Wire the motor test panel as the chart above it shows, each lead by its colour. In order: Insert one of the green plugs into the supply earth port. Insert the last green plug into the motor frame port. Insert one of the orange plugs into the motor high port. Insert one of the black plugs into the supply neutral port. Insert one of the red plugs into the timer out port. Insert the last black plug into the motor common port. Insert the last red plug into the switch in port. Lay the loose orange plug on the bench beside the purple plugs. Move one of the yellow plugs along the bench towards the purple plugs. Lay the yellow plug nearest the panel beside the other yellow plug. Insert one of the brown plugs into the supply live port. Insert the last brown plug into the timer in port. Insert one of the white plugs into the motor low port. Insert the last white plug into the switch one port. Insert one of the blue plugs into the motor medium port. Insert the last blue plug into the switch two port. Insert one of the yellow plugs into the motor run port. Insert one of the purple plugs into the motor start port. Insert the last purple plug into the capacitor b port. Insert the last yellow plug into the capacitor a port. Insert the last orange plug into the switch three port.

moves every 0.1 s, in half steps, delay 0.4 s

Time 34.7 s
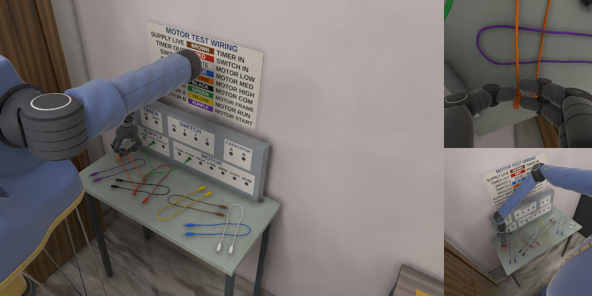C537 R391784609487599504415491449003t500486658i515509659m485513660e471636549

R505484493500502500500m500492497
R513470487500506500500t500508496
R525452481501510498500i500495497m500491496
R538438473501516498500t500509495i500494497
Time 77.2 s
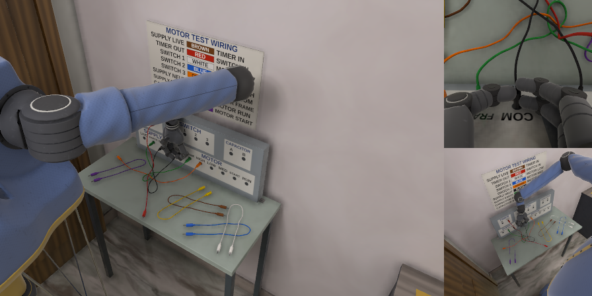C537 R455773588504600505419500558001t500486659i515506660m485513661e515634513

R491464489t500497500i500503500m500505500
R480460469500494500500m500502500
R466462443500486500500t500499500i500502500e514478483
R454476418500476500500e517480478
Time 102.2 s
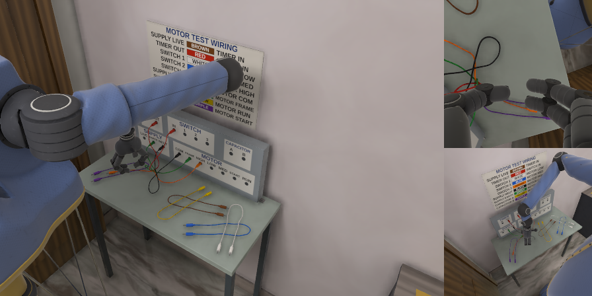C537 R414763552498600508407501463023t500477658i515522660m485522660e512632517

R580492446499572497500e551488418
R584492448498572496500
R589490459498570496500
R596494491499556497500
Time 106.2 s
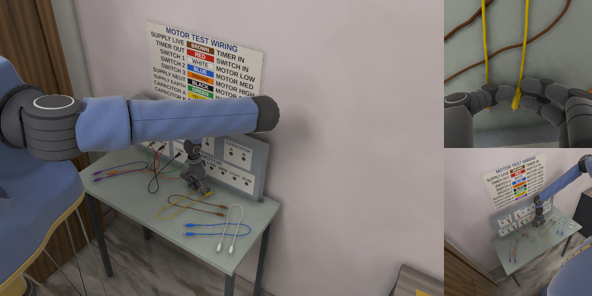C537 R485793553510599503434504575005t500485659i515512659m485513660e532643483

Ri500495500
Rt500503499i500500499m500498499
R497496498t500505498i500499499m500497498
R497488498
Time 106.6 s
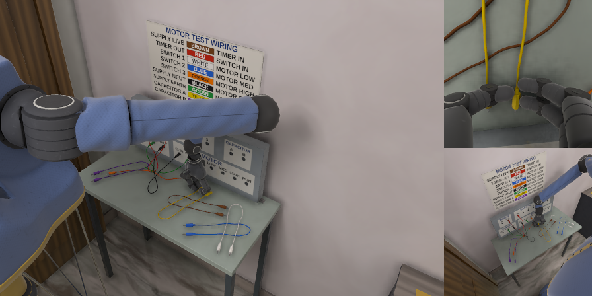C537 R485793553510599503434504575006t500483659i515507660m485514660e532643483

R497476498
R496466495i500498499m500496499e506478495
R494460491
R491462492t500504498i500497499
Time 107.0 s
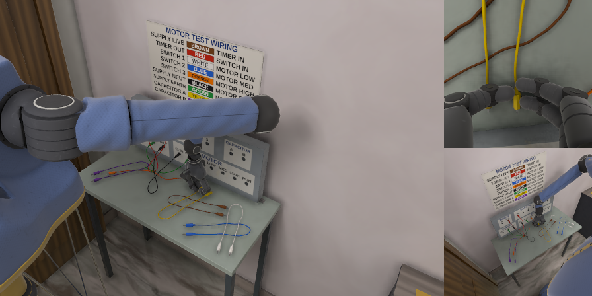C537 R485793553510599503434504575003t500485658i515506660m485513660e532643483

R493468495t500505498m500495498
R495484497t500506497i500496498
Rm500494497
R498498499t500507497i500495498
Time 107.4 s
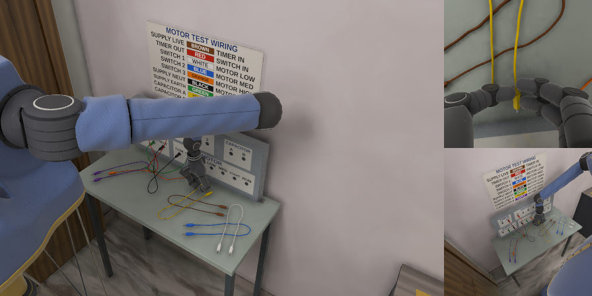C537 R484786552510599503434504575002t500485658i515506660m485513660e534638481

Rt500507496i500495497m500493497
hold
Rt500507496i500495497
hold
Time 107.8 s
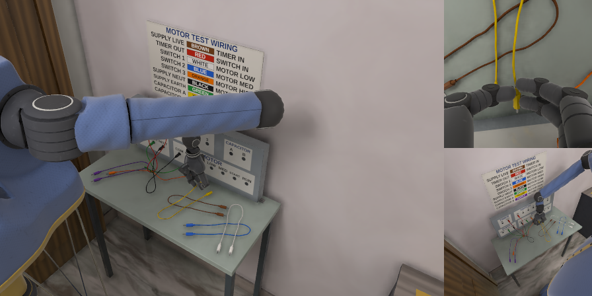C537 R483783551510599503434504575002t500485659i515505660m485513660e534637481

hold
hold
hold
hold
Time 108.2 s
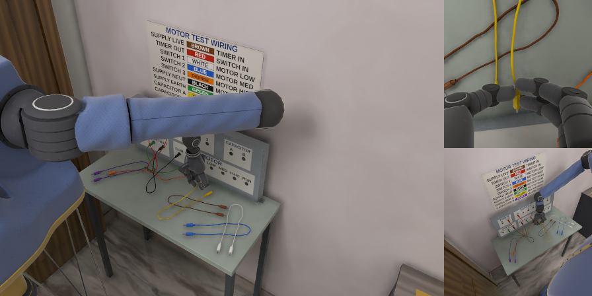C537 R484783551510599503434504575001t500485659i515505660m485513661e534637481

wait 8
R481492496500490500500
R461488493500478500500
R438482492500464500500
R419478491502452501500e491490523
R409480488501444503500t500508495i500494497m500492496e486492531
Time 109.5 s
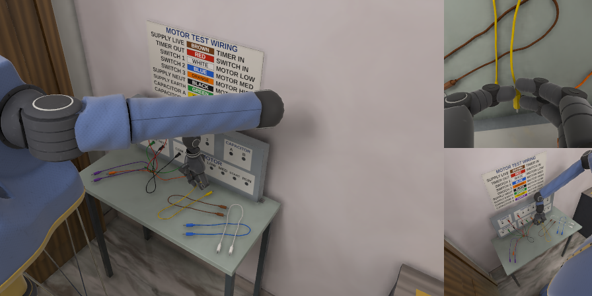C537 R483783551510599503434504575001t500485659i515505660m485513661e534637481

R405482486499442502500t500510494i500493496m500491495e484492538
R403486487499442502500t500511494i500492496m500490495
R404490488499442502500t500512493i500491495m500488494
R404494488499442502500t500514491i500490494m500487493
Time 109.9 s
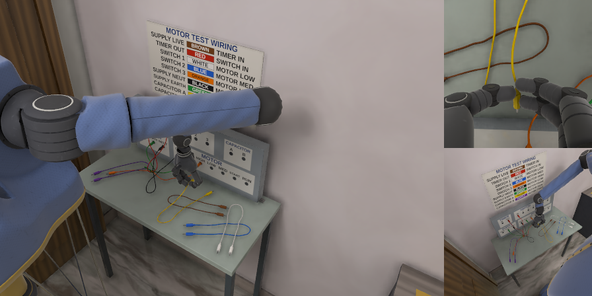C537 R469780549508599506414504551001t500485659i515505660m485513661e532636487

R403494487501442503500t500515490i500489493m500486492e469506549
R403494487501442503500e467502552
R404494488499440502500
R403494487499440502500
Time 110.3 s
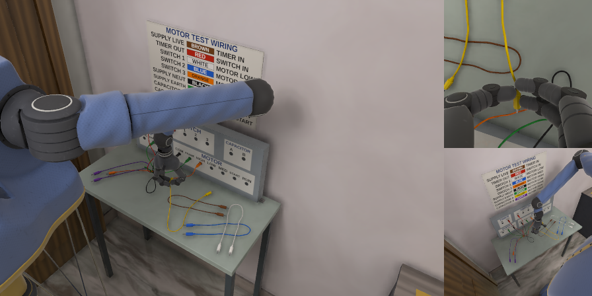C537 R448777546504600508400503508000t500486659i515504660m485513661e525636498

R404496488499442502500
R404496488497444501500e449506564
R407498487497444501500e440504566
R420510489499452502500e449514550
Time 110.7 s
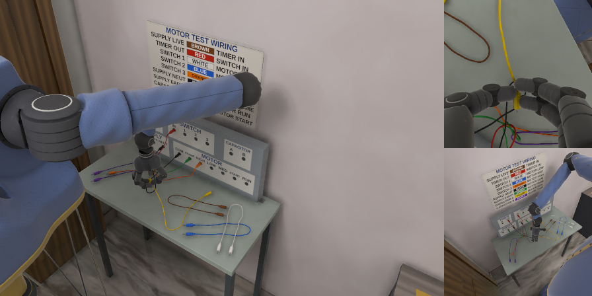C537 R426777543499600508407502462000t500486659i515504660m485513661e515637512

R438526492499464502500
R465534495499478502500
R486534500t500514491i500490494m500487493
R496536499t500513493i500491495m500488494
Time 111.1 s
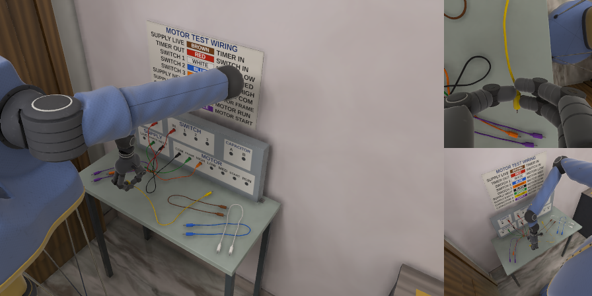C537 R408777541496600506429501430000t500486659i515504660m485513661e505638524

R497534498t500509495i500494497m500491496
R498530499t500508496i500495497m500492496
R498526499e501514496
R497514501t500504497i500500498m500496497e499508497
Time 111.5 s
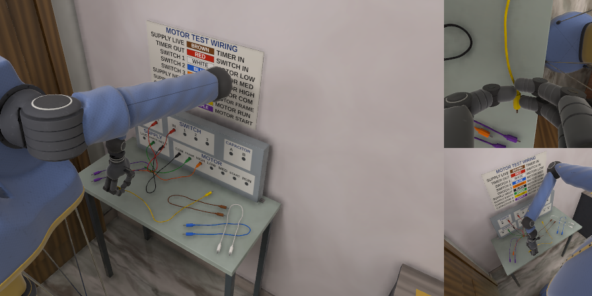C537 R399785540494600504443500418000t500486659i515504660m485513661e498646528

R497504501t500497498i500510499m500503498
Rt500492499i500516499m500508499
Rt500491500i500515500m500509500
hold
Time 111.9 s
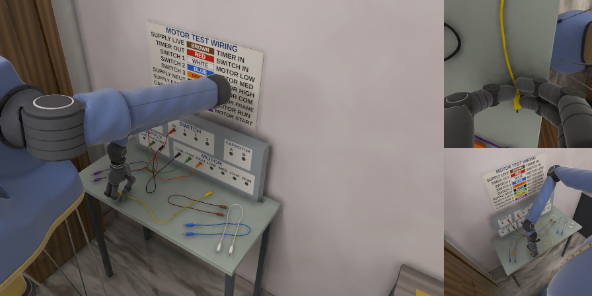C537 R399792540494600504442500418000t500486659i515504660m485513661e497650528

Rt500498500m500503500
Ri500501500
R498494499
R498482499
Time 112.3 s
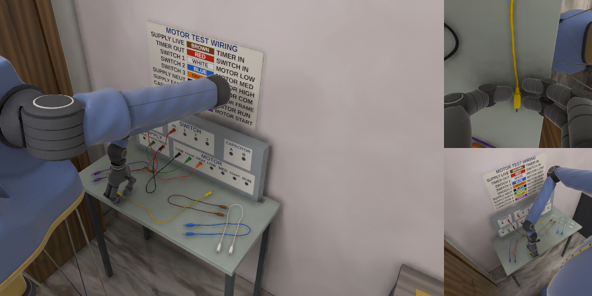C537 R399792540494600504442500418020t500478658i515520660m485520660e497650528

R498470499
R498466499
R497468498
R497480498
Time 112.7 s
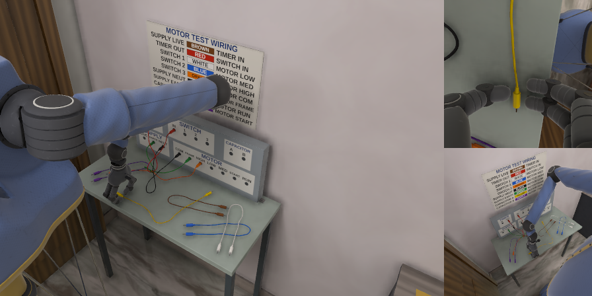C537 R399791540494600504442500418023t500477658i515522660m485522660e497649528

R497492501
hold
hold
R511486498500506500500
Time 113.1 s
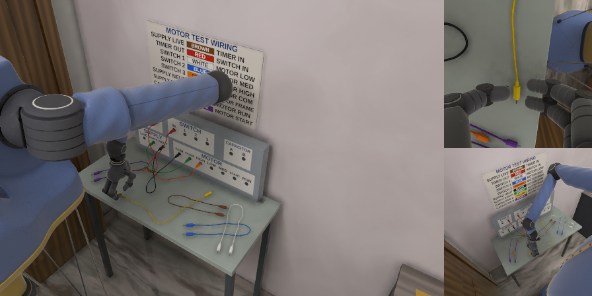C537 R399785540494600504442500418022t500477658i515522660m485522660e498646528

R527472499500514500500
R546454500500526500500e541460465
R563442500500536500500e553448451
R582440500500546500500e570448429
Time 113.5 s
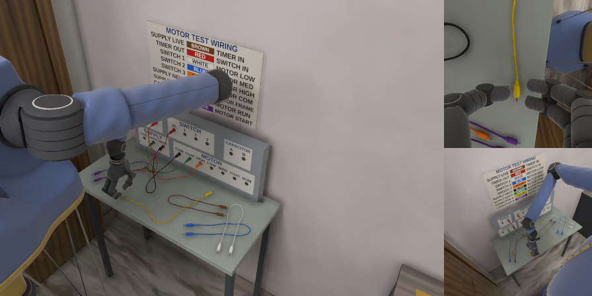C537 R399784540494600504442500419022t500477658i515522660m485522660e499645527

R598446502500556500500e577454412
R608460501500562500500e574466403
R614474503501564498500e570472400
R616482504501566498500e563478400
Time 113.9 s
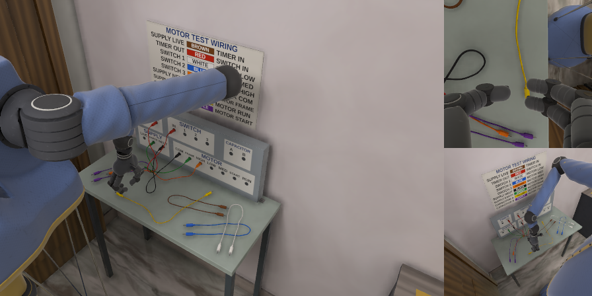C537 R409775540495600505428500431022t500477658i515522660m485522660e507637521

R614488503500566500500e552484402
R614490503498566499500
R616488504499566497500
R616488504501566498500
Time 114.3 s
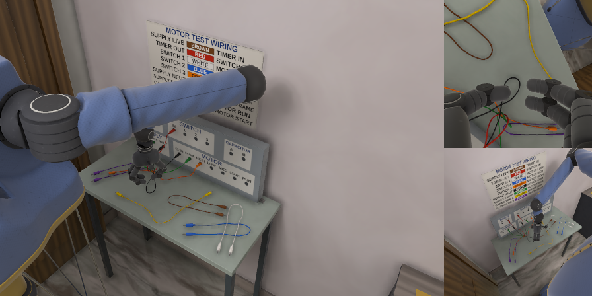C537 R437766541498600508403500477022t500477658i515522660m485522660e528627495

R616490504501566498500e530492421
R610502502499562497500e521496441
R600516503499558497500e516508452
R575540503501544498500e506526470
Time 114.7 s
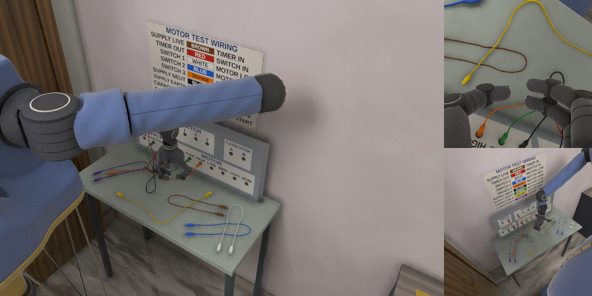C537 R464764543502600508404500528022t500477658i515522660m485522660e537625475

R548562504501528498500e501534491
R522574500501514498500e495542507
R503574499e491544516
R496558499
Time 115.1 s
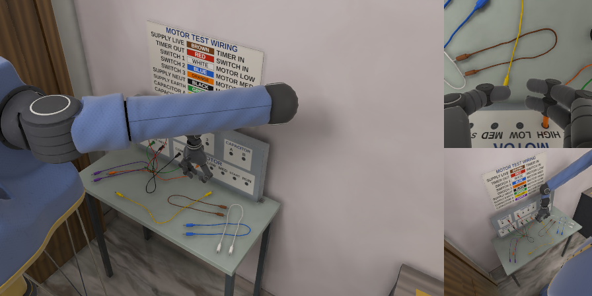C537 R488767544506600506427500568022t500477658i515522660m485522660e541626465

R494542498
R495520497
hold
R497496501
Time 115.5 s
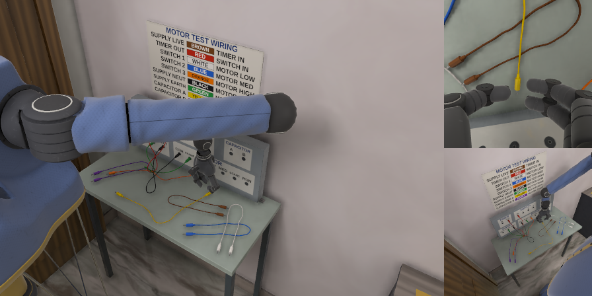C537 R493783544507600505433500575022t500477658i515522660m485522660e539634468

hold
hold
hold
R498510499
